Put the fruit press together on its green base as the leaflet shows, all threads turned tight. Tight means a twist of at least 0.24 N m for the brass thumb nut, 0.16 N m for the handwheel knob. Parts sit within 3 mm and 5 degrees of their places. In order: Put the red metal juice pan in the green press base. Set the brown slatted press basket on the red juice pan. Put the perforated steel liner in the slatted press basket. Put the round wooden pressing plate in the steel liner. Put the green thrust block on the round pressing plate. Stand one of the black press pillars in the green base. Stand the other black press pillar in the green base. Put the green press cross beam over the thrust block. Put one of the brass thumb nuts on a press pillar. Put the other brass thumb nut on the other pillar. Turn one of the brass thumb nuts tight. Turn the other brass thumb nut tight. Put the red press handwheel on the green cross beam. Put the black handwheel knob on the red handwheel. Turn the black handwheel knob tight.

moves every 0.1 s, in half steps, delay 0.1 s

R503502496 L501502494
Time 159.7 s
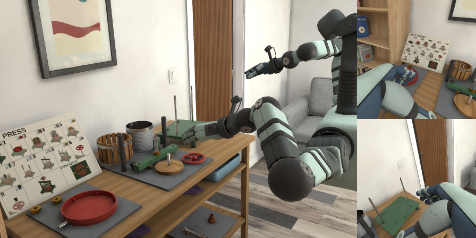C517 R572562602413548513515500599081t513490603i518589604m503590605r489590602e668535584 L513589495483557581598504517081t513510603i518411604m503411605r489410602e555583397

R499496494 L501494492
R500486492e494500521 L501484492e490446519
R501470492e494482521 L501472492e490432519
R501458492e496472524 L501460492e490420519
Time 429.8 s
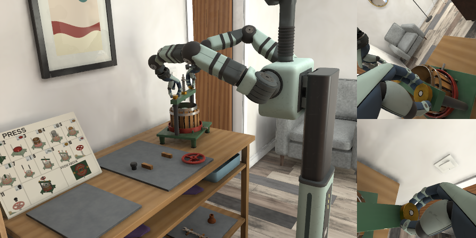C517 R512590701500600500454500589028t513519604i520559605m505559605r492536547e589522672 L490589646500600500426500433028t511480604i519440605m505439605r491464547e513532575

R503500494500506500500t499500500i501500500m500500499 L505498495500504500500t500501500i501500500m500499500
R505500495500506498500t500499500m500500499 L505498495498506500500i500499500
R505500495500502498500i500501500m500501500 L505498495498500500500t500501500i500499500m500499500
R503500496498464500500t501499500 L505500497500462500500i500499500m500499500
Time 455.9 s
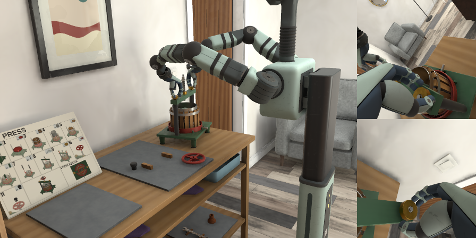C517 R514590699500600500454500589048t513509604i520569606m506570605r491534555e589524673 L492589645500600500426500433027t521478604i521439605m503438605r492464547e513533575

Rt502508501m500499500 Lt494514501i499492500m501489500r500502505
Lt494509501m501494500r500502506
Lt495504500m501499500r500501504
Lm501502500r500500503
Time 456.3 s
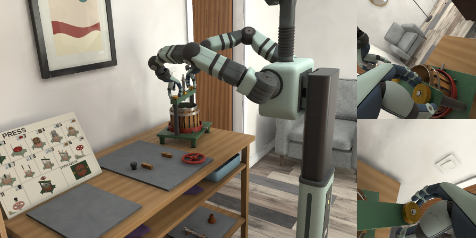C517 R512591700501600500454501589050t512507605i520570606m506570605r491534556e588524673 L491589646501600500426500433049t516491605i520431605m504428605r492466552e513533575

Rt500501500 Lr500500502
Lm500502500
Lm500501500
hold
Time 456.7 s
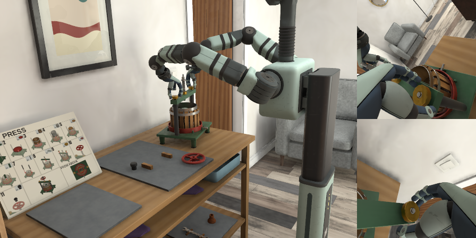C517 R513590700501600500454501589048t513509605i520570606m506569605r491534556e588524673 L491589646501600500426500433049t513491604i520430605m505430605r492466555e513533575

hold
hold
hold
R504498503
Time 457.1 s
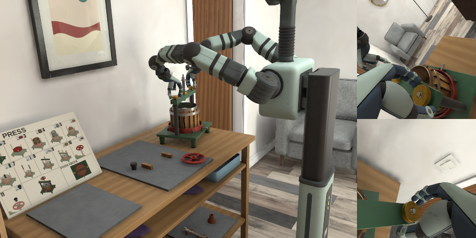C517 R513590699501600500454501589048t513509605i520570606m506569605r491534556e588524673 L491589646501600500426500433048t513491604i520430605m505430605r492466555e513533575

R503498505 L504500499
hold
hold
hold
R504498499500466500500t500502500i500498500m500498500
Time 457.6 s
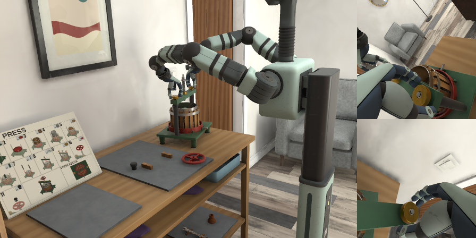C517 R513590700501600500454501589048t513509605i520570606m506569605r491534556e588524673 L491589646501600500426500433048t513491604i520430605m505430605r492466555e513533575

R504498501500430500500t500504500r500500499
R507498503498416502500t501516498i499492499m500492499r500500498 L506498501
R506498503498416502500t500501500i500499500m500499500r501500500e557512564
R502498500498414502500r500500501
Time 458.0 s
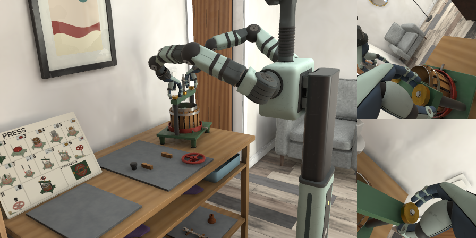C517 R513590700501600500423501564040t513514604i520566605m506566605r491534555e598522682 L491589645501600500426501433048t513491604i520430605m505430605r492466555e513533575

R500498498498414502500t499499500i500501500m500499500r500500501
R501500496500416500500t500504500m500495500
R501498496500422500500
R500498498500450502500t500504500m500498500
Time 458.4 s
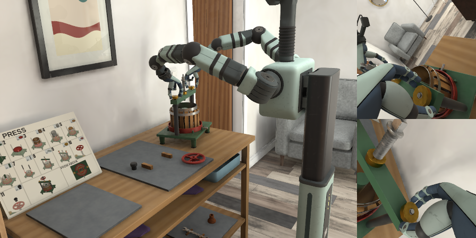C517 R513590701501600500400501506037t513516604i520566605m506564605r492534556e606526691 L491589646501600500426500433048t513491604i520430605m505430605r492466555e513533575

R502498498t500503500i500497500
Rt501518495i499490498m499492497r500500498
Rt503531488i499483497m499485495
Rt504535484i498483496m499482493r500500497
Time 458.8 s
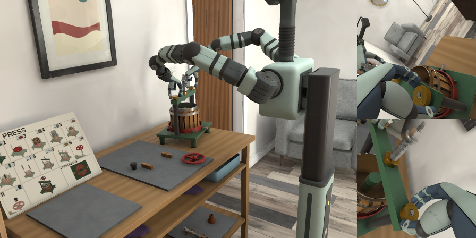C517 R513590701500600501401500484030t513520604i520563605m505562605r492534555e606528693 L491589646501600500426500433048t513491604i520430605m505430605r492466555e513533575

hold
Ri498483495m500480493r500500498
Rt503530488i499485496m500482494r500500498
Rt502523492i499489498m500487496r500500498
R503498496t501516495i499493498m500491497r500500498
Rt502518495i498493499m500489497r500500498
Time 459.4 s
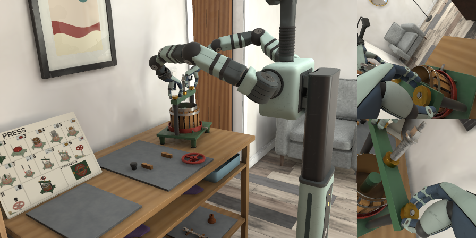C517 R513590701500600500401500484027t513521604i521560605m505561605r492534551e606528693 L491589646501600500426500433048t513491604i520430605m505430605r492466555e513533575

R505498495500502500500t503525491i498489497m499485495r500501498
R505498495500504500500t503524492i498490498m499486496r500501498
R503498496500506500500t503526491i498488497m499485495
R503498496500508500500t504530488i498486496m500483493r500501499
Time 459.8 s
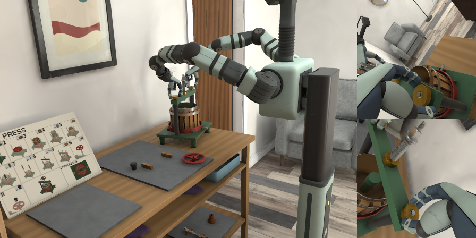C517 R513590700500600500401500486027t512521604i520561605m505561605r492535548e606527693 L491589646501600500426500433048t513491604i520430605m505430605r492466555e513533575

R503498496500510500500t505533485i498484495m500481492r500501499
R502498498500512498500t506536483i498482495m500479491r500501499
R502498498500524498500
R504498499500536500500t508536482i498483495
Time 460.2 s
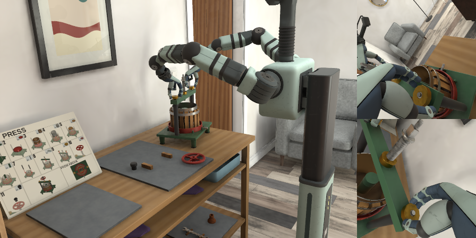C517 R513590700501600500400501494026t510521604i520559605m506561605r491536547e606527692 L491589646501600500426500433048t513491604i520430605m505430605r492466555e513533575

R504498499500542500500t509535484i498485496m498480492
R504498501502540500500t511533485i497486496
R504498501502526500500t513531487i497488496m497480492
Rt515528489i497490497m497483494
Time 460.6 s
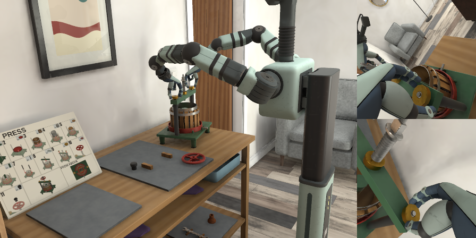C517 R513590700500600500402500521026t505522603i521558605m507562605r492536547e606524690 L491589645501600500426500433048t513491604i520430605m505430605r492466555e513533575

Rt516526490
Rt516525491i497490498
Ri497489497
Rt514527489i497487496
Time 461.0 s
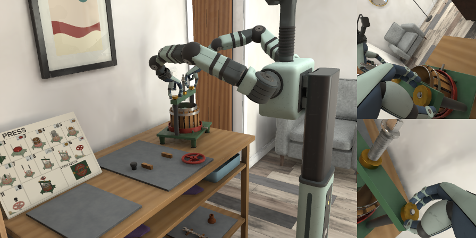C517 R513590700500600500403500523026t508522604i521560605m504561605r491536547e606524690 L491589646501600500426500433048t513491604i520430605m505430605r492466555e513533575

R503498496500512500500t514531486i497484495m500483493
R503498496500528500500t514533484i497483495m500482492
R503498496500540500500t515535483i497482495m500481492
R503498496500546498500m500480492e471502480
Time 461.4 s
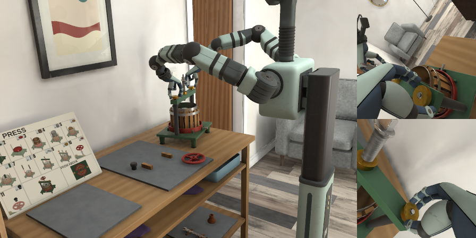C517 R513590700500600500406500534025t506523603i521560605m505561605r492536547e605524689 L491589646501600500426500433048t513491604i520430605m505430605r492466555e513533575

R504498499500546498500t519535483
R504498499502546500500t521533484i496484495m499481492
R507498497502536500500t523531486i496486496m497482493
R507498497500520500500t523528488i496487496m497483493
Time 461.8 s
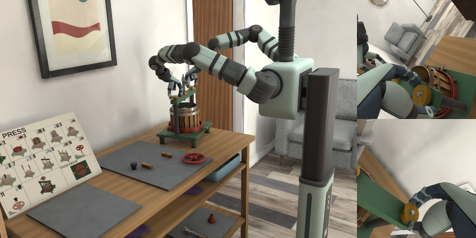C517 R512590700500600500421500561024t502523603i521558605m507561605r492536547e600523685 L491589646501600500426500433048t513491604i520430605m505430605r492466555e513533575

Rt523526490i496488497m497484494
R507498497500506498500t523524491i496489497m499485495
Rt522524492
Rt522523492m499486495
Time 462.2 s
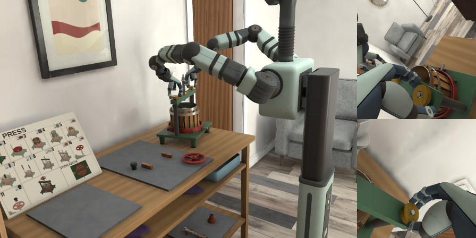C517 R512590700500600500423500564024t502523603i521559605m505561605r492536547e599523683 L491589646501600500426500433048t513491604i520430605m505430605r492466555e513533575

R507498497500500500500t512512498i498494499m499492498
R507498497500492500500t500500499i500499500m499500500
R507498497500492498500t500499500i500501500
Rm500501500
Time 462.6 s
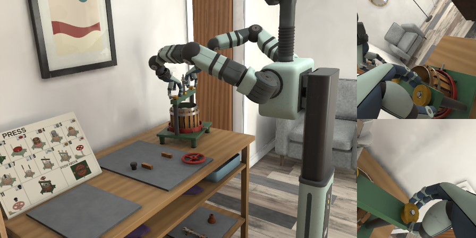C517 R513590700500600500420500560026t501522602i522560605m505562606r492536547e600523684 L491589646501600500426500433048t513491604i520430605m505430605r492466555e513533575

Rt501499501i499500500
R504500501500500500500t501499500i499500499m500500499
Rt502495500i500504500m500503499
Rt507488501i499509500m500507500r500499504
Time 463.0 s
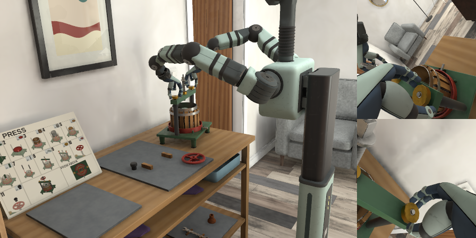C517 R513590700500600500420500560030t502521603i521562605m505564605r491536547e600523684 L491589645501600500426500433048t513491604i520430605m505430605r492466555e513533575

Rt508488501i499512500m500510500
Rt507492501i499507500m500506500r500500505
Rt505497501i499501500m500501500r500499505
Ri499497500m500498500
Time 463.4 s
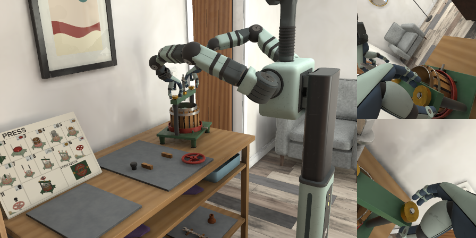C517 R513590700500600500420500560051t510509604i521573605m505573605r492535552e600523684 L491589646501600500426500433048t513491604i520430605m505430605r492466555e513533575

Rm500497500r500499503
R500500498
hold
hold
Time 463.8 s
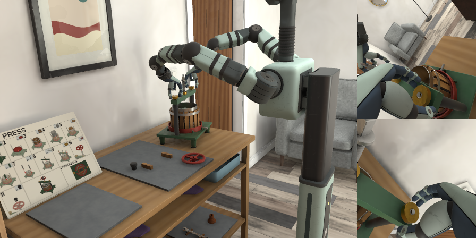C517 R513590700500600500420500560049t512509605i520570605m505570605r492534555e599523684 L491589646501600500426500433048t513491604i520430605m505430605r492466555e513533575

hold
R504464499497496504500 L505466493500486500500t500498500m500501500
R508428500497490507500t501498500i500502500m500502500 L507438483500472500500t500493500i500503500m500503500r500500499
R520404500495484513500t501494500i500506500m500506500 L519432455500466502500t500499500i500501500m500501500r500500501
R537402499495480515500 L530448428500462500500i500501500m500501500
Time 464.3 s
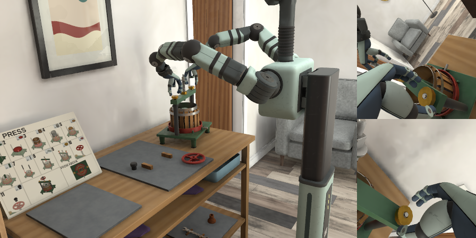C517 R512583700498600499418499557049t512509605i520570605m505570605r492534555e603520684 L491583644501600500433500426046t513489604i520431605m505431605r492466555e514529570

R553408502493478517500 L535464413502460500500r500500501e495496377
R564416506492476519500 L536480407500462500500
R575430512492474521500 L534506407500462500500
R585440514492474521500 L536532409500462500500
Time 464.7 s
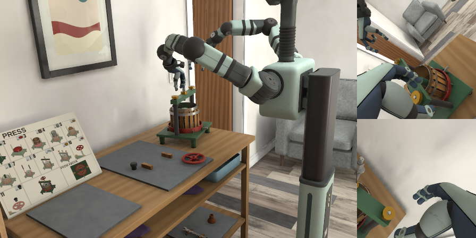C517 R522564701486599493410490543060t513503605i520576605m505576605r492534555e621516690 L498575627500600501456501410045t513489604i520432605m505432605r492466556e514527544

R591454513490474520500 L536556417498466500500
R595462512490472520500 L533572423498470500500
R595478512490472520500 L528580430500472498500
R593490512490472520500 L524588435500474498500
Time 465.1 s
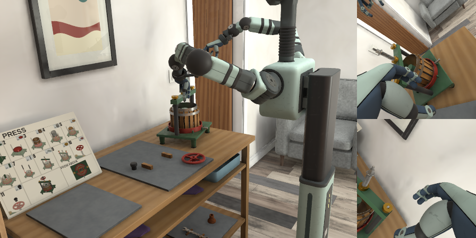C517 R539553703474595484406479528060t513503605i520576605m505576605r492534555e647522698 L504585611500600500479500402045t513490604i520432605m505432605r492466556e516537520

R592504511492474521500e583588524 L523594445498476500500
R590514511492474521500e571602522 L519600453498478502500
R586526510490474520500e557602513 L515604466500482500500
R581534511490474519500e550594503 L511606476500484500500
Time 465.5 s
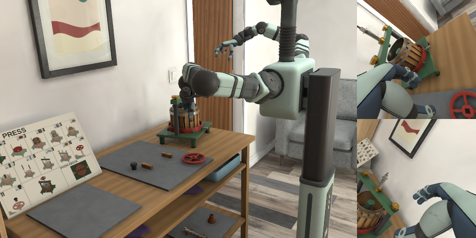C517 R558552705463589473407465510060t513503605i520576605m505576605r492534555e666542703 L509605598500600500498500400045t513490604i520432605m505432605r492466556e519552507

R571544509490474520500 L507608485498486500500
R560552507490474520500 L503608493500490500500
R542560504492476519500 L503600494500490502500
R522558502493480515500 L503586496500492502500
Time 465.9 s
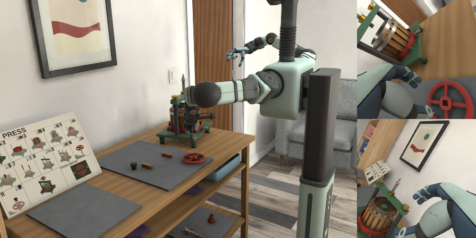C517 R576562708456579457414449494060t513503605i520576605m505576605r492534555e676561702 L510631594501600500510500401045t513490604i520432605m505432605r492466556e519560505

R508536500 L501550496
R502512498498496502500
R503500494
hold
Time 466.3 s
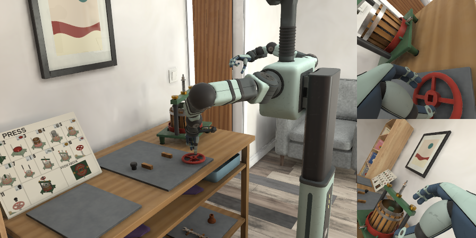C517 R579570708455574451419443488060t513503605i520576605m505576605r492534555e678566701 L510643594500600500514500401045t513490604i520432605m505432605r492466556e516561508

L502498498
hold
L500500502
L498500502
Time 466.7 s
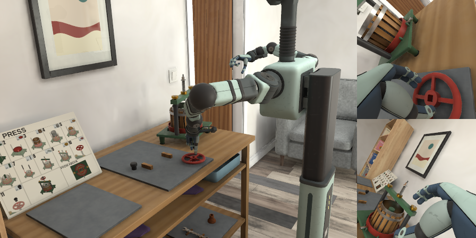C517 R579570708455574450419443488060t513503605i520576605m505576605r492534555e678566701 L510643594500600500514500401045t513490604i520432605m505432605r492466556e517561508

hold
hold
hold
L498518498
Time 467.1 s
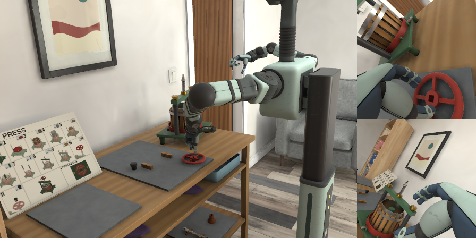C517 R579570708455574450419443488060t513503605i520576605m505576605r492534555e678566701 L510643595500600500514500401045t513490604i520432605m505432605r492466556e516561509

L496536497e490512512
L498540498
L501534496
L501520496
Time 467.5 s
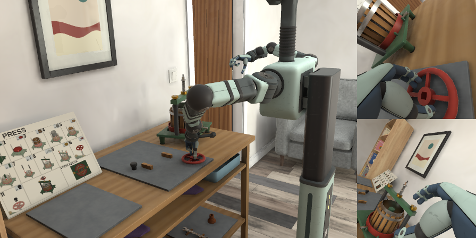C517 R579570708455574450419443488060t513503605i520576605m505576605r492534555e678566701 L509650595500600500514500401045t513490604i520432605m505432605r492466556e515563511

hold
L502500498
Lt500498500i500502500m500502500
Lt500495500i500505500m500505500
Lt500495500m500505500
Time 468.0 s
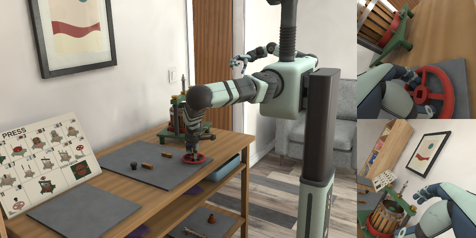C517 R579570708455574450419443488060t513503605i520576605m505576605r492534555e678566701 L509652594500600500513500401045t513489604i520432605m505432605r492466556e514564512

Lt500495500i500505500m500505500
Lt500496500i500505500m500505500
Lt500496500i500506500m500505500
Lt500496500i500501500m500505500
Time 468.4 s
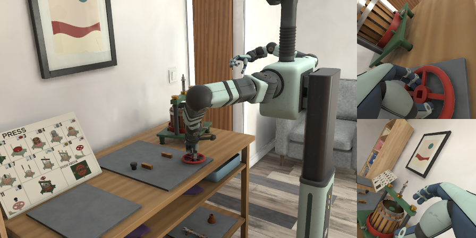C517 R579570708455574450419443488060t513503605i520576605m505576605r492534555e678566701 L509652594500600500513500401033t513484604i520438606m505439605r492466556e514564512

Lm500506500
Li500503499m500502499r500500499
Lt500489498i500508499m500505498r500500498
Lt501486497i499508498m500506497r500500497
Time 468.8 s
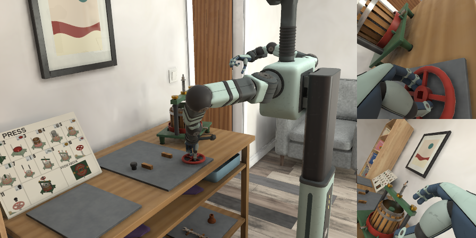C517 R579570708455574450419443488060t513503605i520576605m505576605r492534555e678566701 L509652595500600500513500401029t513482605i520440605m505442606r492466556e514564512

hold
Lt501486496i499507498m499508497r500500498
Lt501486497i500507499r500500498
Lr500500498
hold
Lr500500498
hold
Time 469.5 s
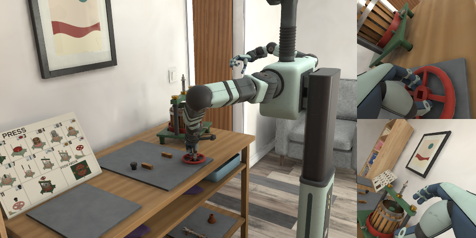C517 R579570708455574450419443488060t513503605i520576605m505576605r492534555e678566701 L509652594500600500514500401026t513481604i520443605m505442605r492466551e514564512

hold
Lr500499498
L501500496
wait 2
L499466504r500499499
L498430512
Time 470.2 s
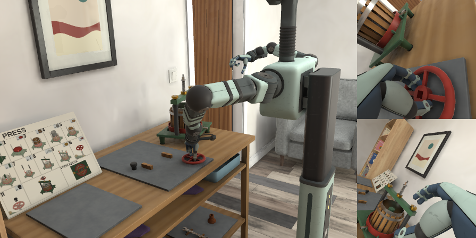C517 R579570708455574450419443488060t513503605i520576605m505576605r492534555e678566701 L509652594500600500514500401026t513481604i520443605m505442605r492465548e514564512

L497404526502498500500t501485496r500499499
L497396536500496500500t501483495i499508498m500509497
L496394542500494500500t501481495i499509498m500510497
L498396542t502480494m500511496
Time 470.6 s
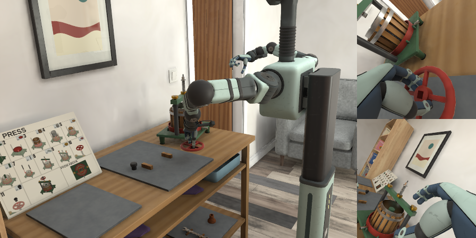C517 R579570708455574450419443488060t513503605i520576605m505576605r492534555e678566701 L509634599500600500515500401026t513481604i520443605m505442605r492464547e515557511

L498396542500496500500
L496398540500496500500i499509497
L496398540502496500500e500448533
L496398540502496500500
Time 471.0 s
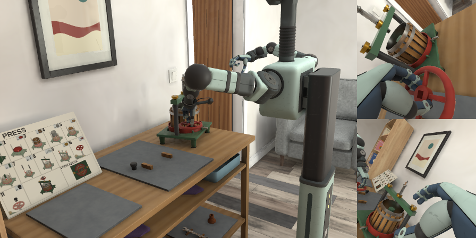C517 R579570708455574450419443488060t513503605i520576605m505576605r492534555e678566701 L508613608500600500519500402025t513480604i520443606m506442605r492464547e514545518

L496396540500496500500
L496398540500496500500
L496398540500496500500
L496398540500496500500
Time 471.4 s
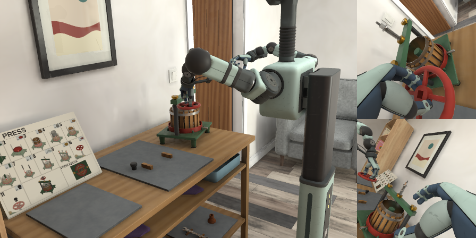C517 R579570708455574450419443488060t513503605i520576605m505576605r492534555e678566701 L507591616500600500522500402025t513480604i520443605m506442605r492464547e515533525

L496398540502496500500
L496400540502496500500
L495404548500494500500
L495412556500494502500e519456571
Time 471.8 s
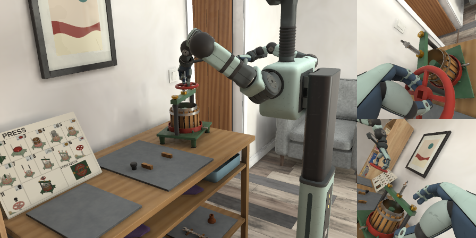C517 R579570708455574450419443488060t513503605i520576605m505576605r492534555e678566701 L506569625501600500525500403025t513480604i520443605m506442605r492464547e520521534

L492430574500492502500e518464585
L491452588500490500500
L492480598500488500500
L491502602502488500500
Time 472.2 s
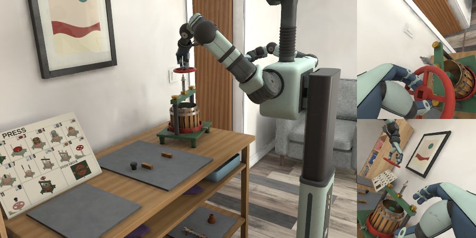C517 R579570708455574450419443488060t513503605i520576605m505576605r492534555e678566701 L505554641501600500531500405025t513480604i520443605m506442605r492464547e525512551

L492520598502490500500
L491530592502490502500
L492530584502490502500
L494526572502490502500
